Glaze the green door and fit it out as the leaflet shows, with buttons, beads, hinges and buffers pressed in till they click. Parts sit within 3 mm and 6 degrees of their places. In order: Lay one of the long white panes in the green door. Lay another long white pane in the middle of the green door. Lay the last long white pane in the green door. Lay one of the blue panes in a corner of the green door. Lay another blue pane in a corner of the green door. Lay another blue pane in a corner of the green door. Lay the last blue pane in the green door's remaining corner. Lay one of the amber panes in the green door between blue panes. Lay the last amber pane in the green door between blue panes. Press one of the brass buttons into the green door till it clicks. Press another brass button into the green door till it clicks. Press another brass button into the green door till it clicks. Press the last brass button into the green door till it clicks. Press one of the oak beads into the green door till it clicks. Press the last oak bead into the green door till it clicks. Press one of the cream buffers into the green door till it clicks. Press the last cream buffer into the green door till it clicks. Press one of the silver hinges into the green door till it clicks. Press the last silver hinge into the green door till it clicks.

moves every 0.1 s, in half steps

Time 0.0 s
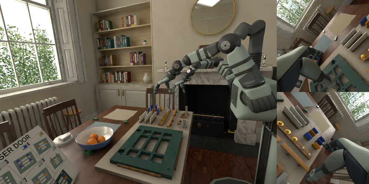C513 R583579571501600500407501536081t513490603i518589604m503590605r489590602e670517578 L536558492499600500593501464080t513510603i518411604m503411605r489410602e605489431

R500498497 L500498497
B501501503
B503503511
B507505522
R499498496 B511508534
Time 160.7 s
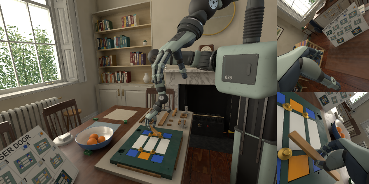C513 R513613474502600501407502463015t512526605i520553605m505554605r492535547e525499485 L520513352500600500589501545080t513510603i518411604m503411605r489410602e611444362

R456492398500460500500
R463494394500460500500
R469496392500460500500
R476498392500462500500
R480498386500460500500
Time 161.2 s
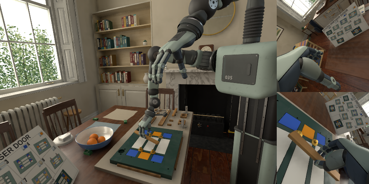C513 R503612446502600501426502433015t512526605i520553605m505554605r491536546e524496466 L520513352500600500589500545080t513510603i518411604m503411605r489410602e612444362

R484498386498460501500
R485498387498460501500
R485502393500462500500
R485508400500464500500
R488514425500470500500
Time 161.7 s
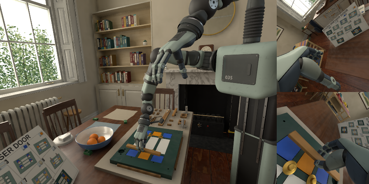C513 R498614418502600502454502411015t512526605i520553605m505554605r491536546e526499450 L520513352500600500589501545080t513510603i518411604m503411605r489410602e612444362

R489516451500478500500
R494510477498488501500
hold
hold
R504498502
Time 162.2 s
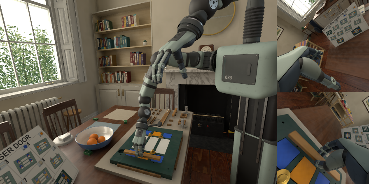C513 R496616414501600501461502408015t512526605i520553605m505554605r491536546e526504447 L520513352500600500589501545080t513510603i518411604m503411605r489410602e612444362

R503500500500502500500
R503504500502504499500
R503510500502506499500
R503512500502506499500
R506512501502506499500
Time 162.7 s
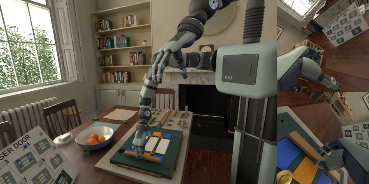C513 R496618414502600502457503410015t512526605i520553605m505554605r491536546e526505447 L520513352500600500589500545080t513510603i518411604m503411605r489410602e612444362

R506508501
R503508500
R500508500
R503508500
R503504500
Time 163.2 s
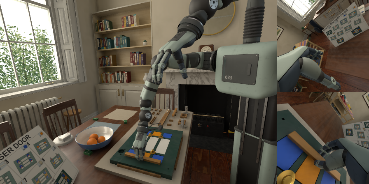C513 R497621414502600503456503410015t512526605i520553605m505554605r491536546e526507446 L520513352500600500589500545080t513510603i518411604m503411605r489410602e612444362

Rt504520493
hold
hold
R503504500t505531485i497484494m499486493r500500501
R503510500t508542473i496477489m499479488
R503514500t508543473i496476489
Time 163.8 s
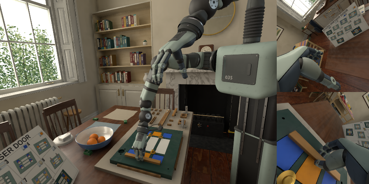C513 R497621414502600502456503410014t512526604i520552605m504553605r491536547e526508446 L520513352500600500589501545080t513510603i518411604m503411605r489410602e612444362

R503518500t508543472
R503524500m499479488
R501528502m499480489
R503526500
hold
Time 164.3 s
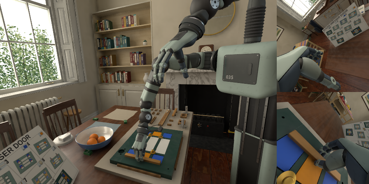C513 R496622414502600502456502410013t512525605i520551605m505551603r491536547e526510447 L521513352499600500589501545080t513510603i518411604m503411605r489410602e611444362

hold
hold
R504508505t507543474i497480491m499483492r500500499
R504494505t506538480i497483493m499486494
R502494503t505534484i498485494m500487495
